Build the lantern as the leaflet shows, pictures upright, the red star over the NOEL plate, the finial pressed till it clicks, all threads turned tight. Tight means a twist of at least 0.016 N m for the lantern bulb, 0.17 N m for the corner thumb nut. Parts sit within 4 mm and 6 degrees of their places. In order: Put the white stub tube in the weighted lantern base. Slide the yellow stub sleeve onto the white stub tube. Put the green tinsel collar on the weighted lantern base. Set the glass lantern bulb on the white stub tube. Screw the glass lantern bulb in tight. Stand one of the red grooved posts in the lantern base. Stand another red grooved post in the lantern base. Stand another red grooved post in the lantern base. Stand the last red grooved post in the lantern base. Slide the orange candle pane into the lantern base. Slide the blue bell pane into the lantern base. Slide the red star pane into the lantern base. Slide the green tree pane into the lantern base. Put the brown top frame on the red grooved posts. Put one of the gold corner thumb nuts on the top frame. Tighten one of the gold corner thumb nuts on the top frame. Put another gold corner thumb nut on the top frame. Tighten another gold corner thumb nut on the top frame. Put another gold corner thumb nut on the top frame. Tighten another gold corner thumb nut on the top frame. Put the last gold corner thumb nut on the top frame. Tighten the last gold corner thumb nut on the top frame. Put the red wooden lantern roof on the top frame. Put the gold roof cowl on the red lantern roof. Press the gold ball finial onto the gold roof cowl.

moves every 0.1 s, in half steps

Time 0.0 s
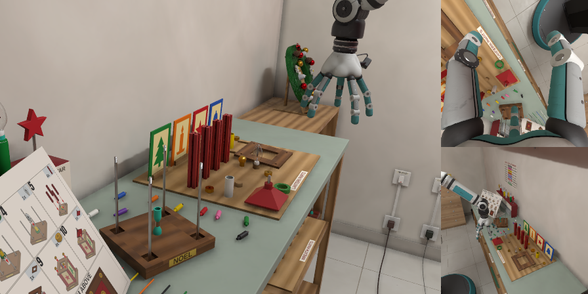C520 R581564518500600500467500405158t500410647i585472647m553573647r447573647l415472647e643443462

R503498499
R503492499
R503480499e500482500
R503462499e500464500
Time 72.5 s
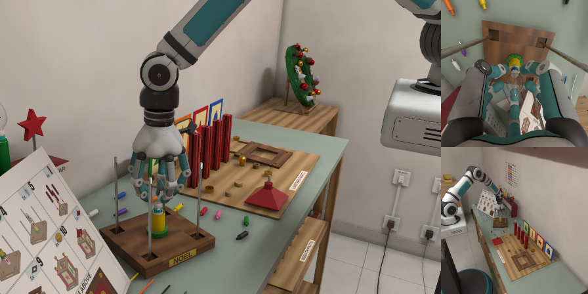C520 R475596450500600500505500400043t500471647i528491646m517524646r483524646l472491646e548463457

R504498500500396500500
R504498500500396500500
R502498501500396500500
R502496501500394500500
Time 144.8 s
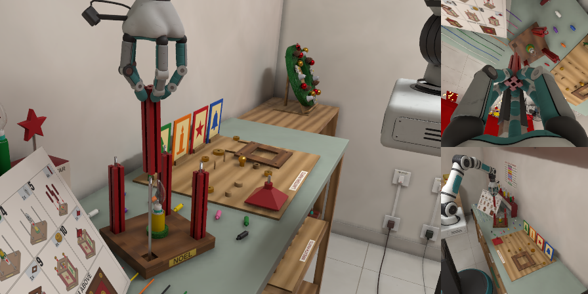C520 R475538427500600500573500569018t500481647i517495646m508513646r492514645l484495646e569442451

hold
R498504499500502500500i472503482m496477486r501475487l529507479
R495510497m496477487r501476487l528505480
R497510498500500500500
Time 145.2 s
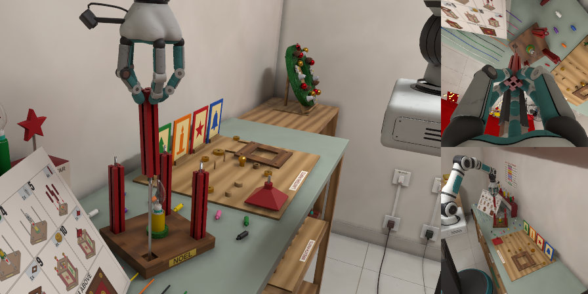C520 R473540427500600500573500568018t500480647i517495646m508513646r492513645l484497646e567443451

R501506498
R504504500i472504481m497478487r500476487l528504480
R504506500
R503504502
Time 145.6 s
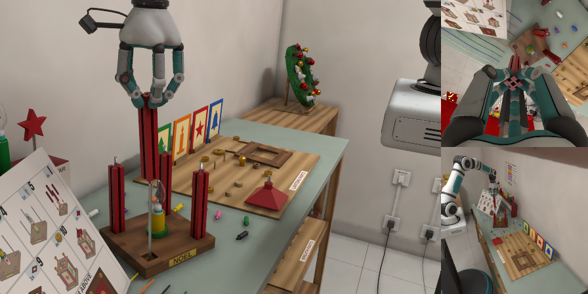C520 R473542427500600500573500568018t500480647i517495646m509513646r492513645l485497646e567443451

Rr500477488l528503480
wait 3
Rt500527483m498478488r500478489l529502480
hold
hold
R509502496500504504500r499478489l529501480
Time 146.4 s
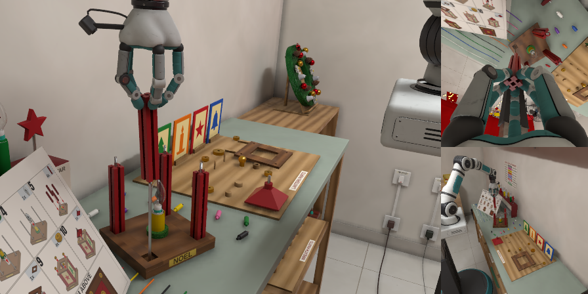C520 R473542427500600500573500568018t500480647i517495646m509513646r492513645l485497646e567443451

R514506492500510507500
R511510493m498479489r499479490l529500481
R505514499
R502512501
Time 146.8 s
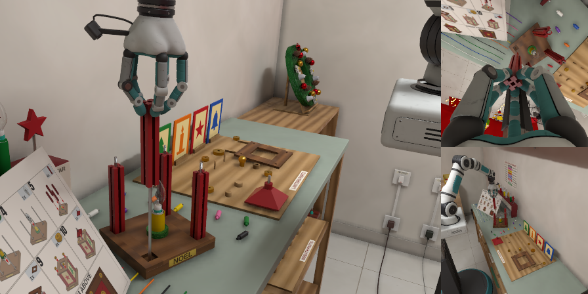C520 R475545426497600500576502565018t500480647i517495646m509513646r491513645l484496646e568442450

hold
hold
Rt500527482i472503481m499479490r499480491l529499480
R505498503
R504504512495500501500
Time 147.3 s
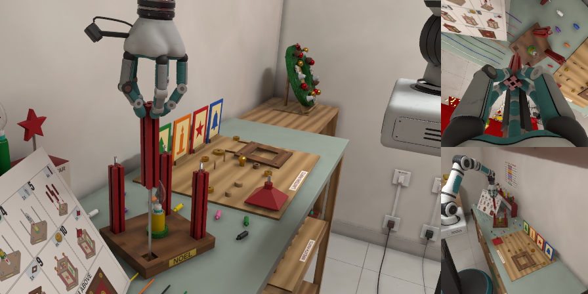C520 R475545426497600500576502565018t500480647i517494646m508512646r491513645l484496646e568442450

R503514518490500501500
R502528515t500528482m500480490r499481491l530498480
R504544509496500500500
R503562502
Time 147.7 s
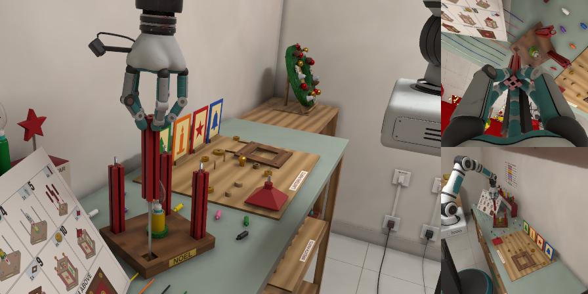C520 R475553428497600495576505565018t500480647i517494646m509512646r491513645l484496646e566443452

R502572501
R503578502
R503580502
R503580502
